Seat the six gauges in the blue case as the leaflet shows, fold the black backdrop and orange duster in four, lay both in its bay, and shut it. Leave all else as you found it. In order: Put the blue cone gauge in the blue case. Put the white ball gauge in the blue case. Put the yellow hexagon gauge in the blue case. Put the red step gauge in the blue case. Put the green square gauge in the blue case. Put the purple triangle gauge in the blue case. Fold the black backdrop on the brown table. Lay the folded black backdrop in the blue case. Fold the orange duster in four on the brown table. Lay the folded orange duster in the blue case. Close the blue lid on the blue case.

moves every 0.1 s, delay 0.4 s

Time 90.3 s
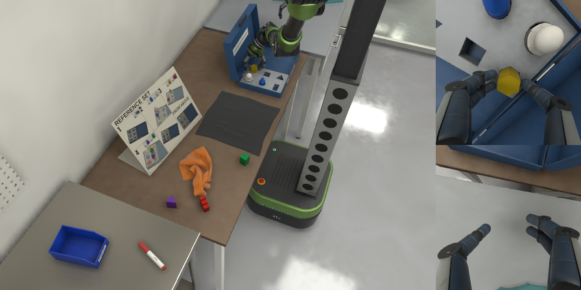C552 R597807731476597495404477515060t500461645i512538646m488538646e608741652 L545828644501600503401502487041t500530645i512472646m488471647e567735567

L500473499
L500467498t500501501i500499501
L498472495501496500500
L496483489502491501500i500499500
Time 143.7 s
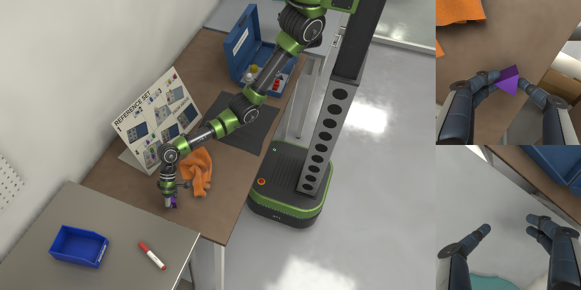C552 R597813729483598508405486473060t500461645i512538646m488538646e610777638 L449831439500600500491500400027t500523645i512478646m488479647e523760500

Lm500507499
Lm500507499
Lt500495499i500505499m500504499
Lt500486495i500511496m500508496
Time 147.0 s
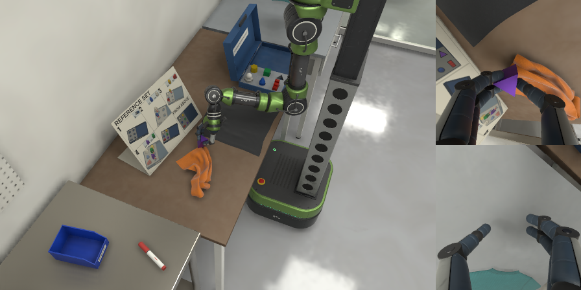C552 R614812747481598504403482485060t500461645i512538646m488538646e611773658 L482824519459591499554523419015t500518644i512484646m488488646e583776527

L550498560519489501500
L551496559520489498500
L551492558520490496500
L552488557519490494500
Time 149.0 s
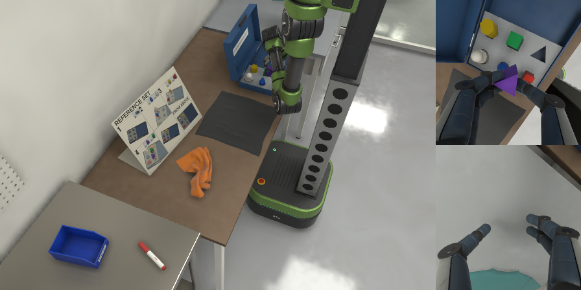C552 R614812747481598504403482485060t500461645i512538646m488538646e611773658 L566809619483597516598517499015t500518644i512484646m488488646e570777528

L503515502
hold
L501502500
hold
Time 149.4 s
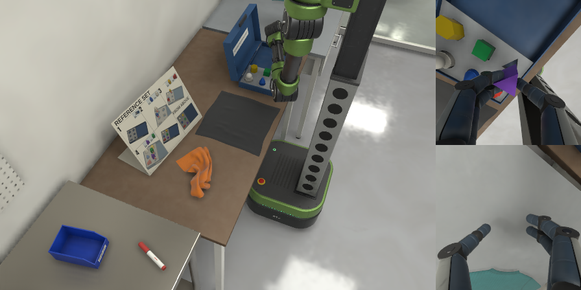C552 R614812747481598504403482485060t500461645i512538646m488538646e611773657 L579816629497600499599503510015t500518644i512484646m488488646e569776543

hold
hold
hold
hold
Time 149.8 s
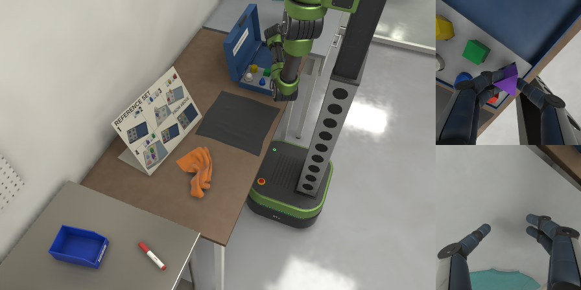C552 R614812747481598504403482485060t500461645i512538646m488538646e611773657 L580820630498600499599502511015t500518644i512484646m488488646e569776543

hold
L500499498
L500499497
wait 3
L500503498500500501500
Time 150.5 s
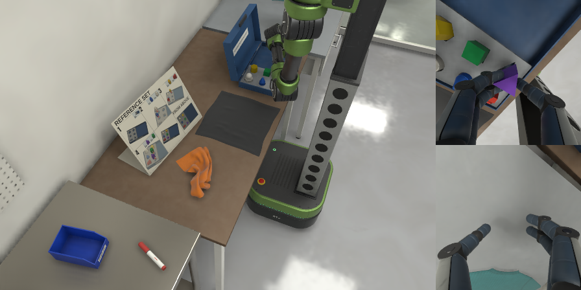C552 R614812747481598504403482485060t500461645i512538646m488538646e611773657 L580820630498600499599502511015t500518644i512484646m488488646e569776543

L499506497
L499508497
L500508498501500501500
L500508498
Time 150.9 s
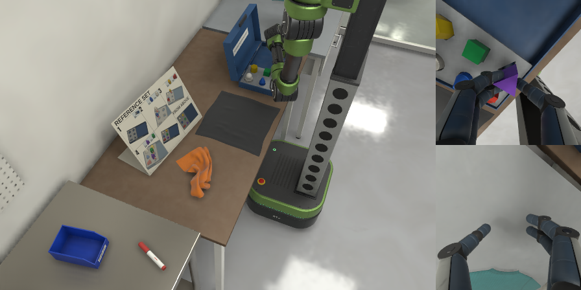C552 R614812747481598504403482485060t500461645i512538646m488538646e611773657 L580820630498600499599502511015t500518644i512484646m488488646e569776543

L501508498
L500508498
L501509499
L500511499
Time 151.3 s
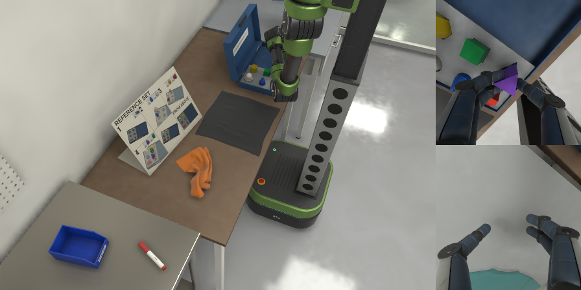C552 R614812747481598504403482485060t500461645i512538646m488538646e611773657 L580823629497600499599503511015t500518644i512484646m488488646e569776542

L500511499
L500508498
hold
hold
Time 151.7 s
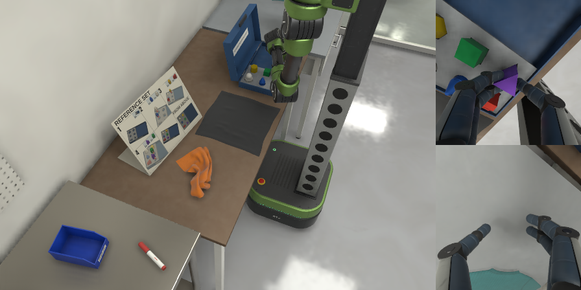C552 R614812747481598504403482485060t500461645i512538646m488538646e611773657 L580826629497600500599503511015t500518644i512484646m488488646e569776541

hold
Lt500486495i500512495m500512495
Lt500495499i500504499m500504499
Lt500501500i500499500m500499500
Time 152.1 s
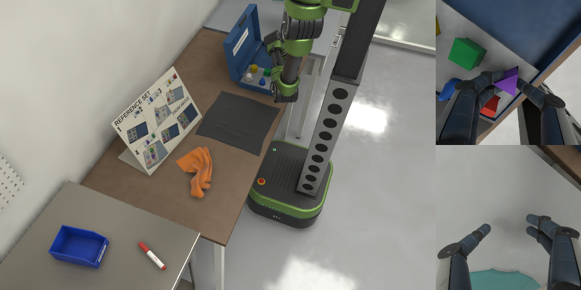C552 R614812747481598504403482485060t500461645i512538646m488538646e611773657 L580828629497600500599503511018t500520645i512483646m488487647e569776541

Lt500502500i500498500m500498500
Lt500503500i500497500m500497500
Lt500504500i500496500m500496500
Lt500506500i500494500m500489500
Lt500504500i500494500
Lt500501500m500494499
Li500499501m500498500
L501498499
L501492499i500501500
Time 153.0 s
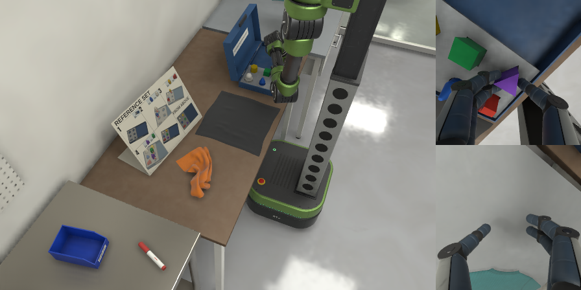C552 R614812747481598504403482485060t500461645i512538646m488538646e611773657 L579829629497600499599503511029t500525645i512478646m488480647e569776541

L501484499
L500473499
L499466499t500505501i500495500m500495500
L495471497503504501500t500507501i500493500m500493500
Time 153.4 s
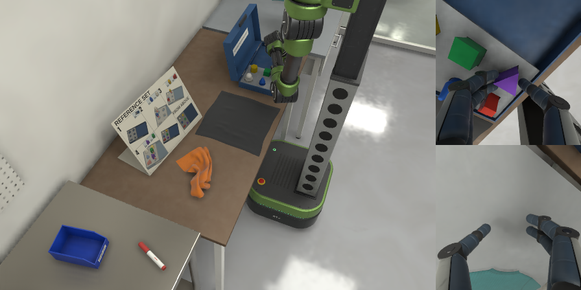C552 R614812747481598504403482485060t500461645i512538646m488538646e611773657 L580828629497600499599503511033t500525645i512476647m488476647e569776541

L489482493506508502500m500494500
L481490488510514505500t500503500
L473492483514519507500
L468492480516523510500
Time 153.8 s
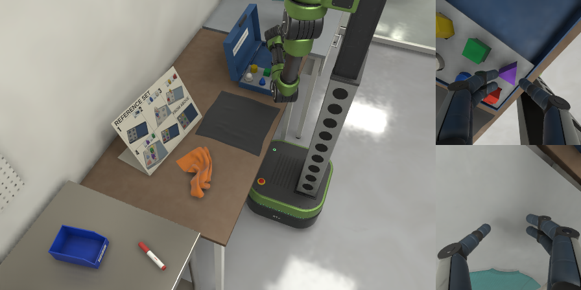C552 R614812747481598504403481485060t500461645i512538646m488538646e611773657 L579818629497600501599503510040t500529646i512473647m488472647e569776542

L466494477517525512500
L466497475516527514500
L466500474514527516500
L466505474511527518500
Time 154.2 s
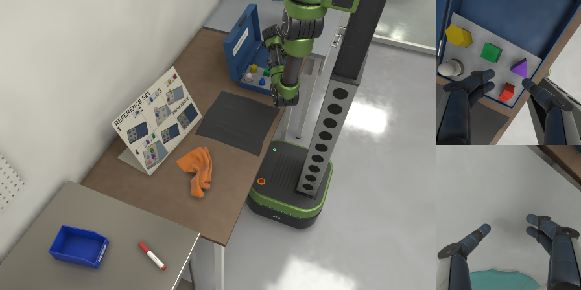C552 R614812747481598504403481485060t500461645i512538646m488538646e611773657 L571815625491598517599510491046t500532646i512469647m488469647e569777533

L466508473509527519500
L466512473506528520500
L465513473503529521500
L464514475499529521500
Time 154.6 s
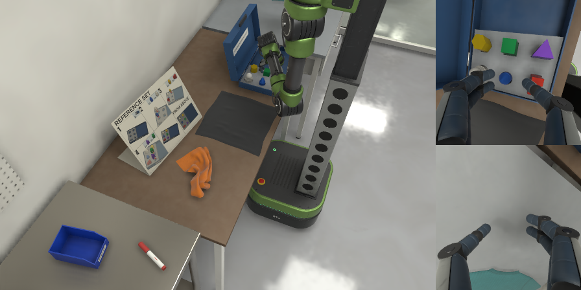C552 R614812747481598504403481485060t500461645i512538646m488538646e611773658 L558815617483591538588531464046t500532646i512469647m488469647e572777520

L463515476496529520500
L463514478493529518500
L462513479490529517500
L462510481488528516500
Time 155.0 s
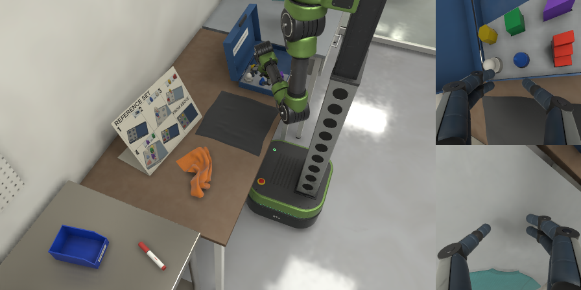C552 R614812747481598504403481485060t500461645i512538646m488538646e611773658 L546819608478584550561552440046t500532646i512469647m488469647e576775510

L461507482486528514500
L462505483484528512500
L462502484483529511500
L464500485482529509500
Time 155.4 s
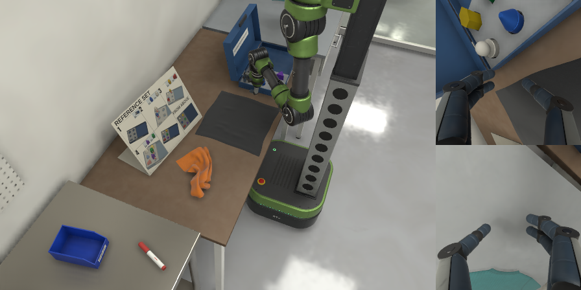C552 R614812747481598504403481485060t500461645i512538646m488538646e611773658 L533823601478584549525554419046t500532646i512469647m488469647e579775511

L464498485481529507500
L465497486481529505500
L466496487481529503500
L467495487481529501500
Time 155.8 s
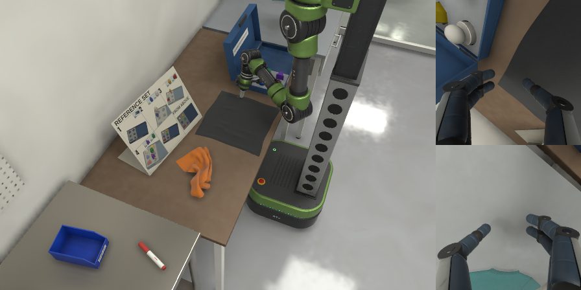C552 R614812747481598504403481485060t500461645i512538646m488538646e611773658 L520825595483590539488538408046t500532646i512469647m488469647e577776516

L468494487481528500500
L470494488482527498500
L473494489483525497500
L479495492487520497500
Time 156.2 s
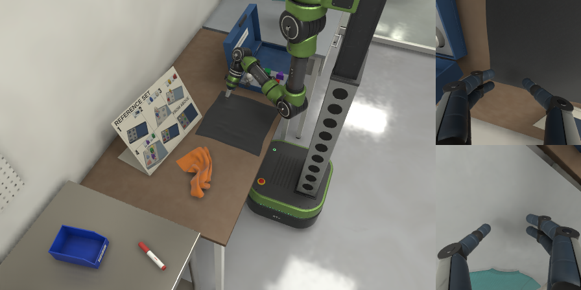C552 R614812747481598504403482485060t500461645i512538646m488538646e611773658 L509824590490596525459519411046t500532646i512469647m488469647e574777522

L485496493491515498500
L492498496495508499500
hold
L499499499
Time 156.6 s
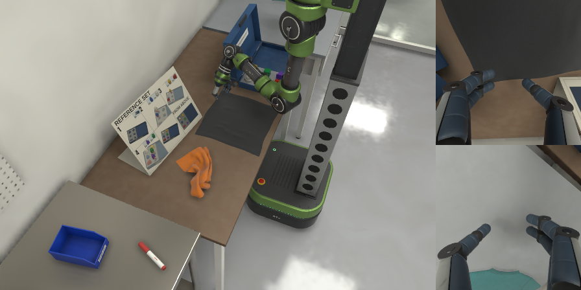C552 R614812747481598504403482484060t500461645i512538646m488538646e611773658 L499822586498600506433503426046t500532646i512469647m488469647e569777530

hold
hold
B497502500
B489506500
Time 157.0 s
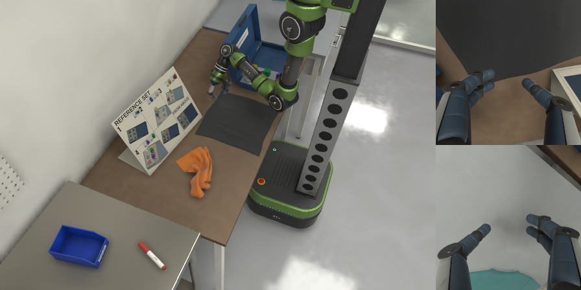C552 R614812747481598504403481485060t500461645i512538646m488538646e611773658 L496822585500600500426500433046t500532646i512469647m488469647e566777532

B477513499
B466520499
R504496494 B457525499
B450529499
B446531498
